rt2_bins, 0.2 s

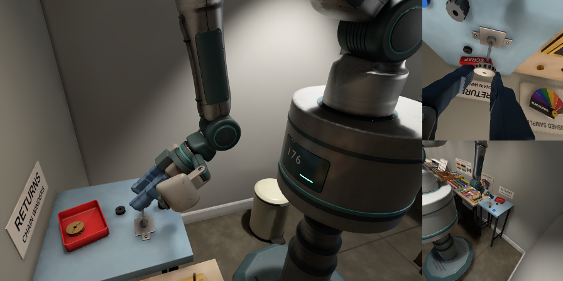R 553 -72 96, 75 -7 -66, 14 99 7, 37. Base. Camera 580 373 496, -36 -80 -49, -92 40 3

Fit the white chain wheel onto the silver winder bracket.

0 129 128 123 128 128 128 168 128 128 128
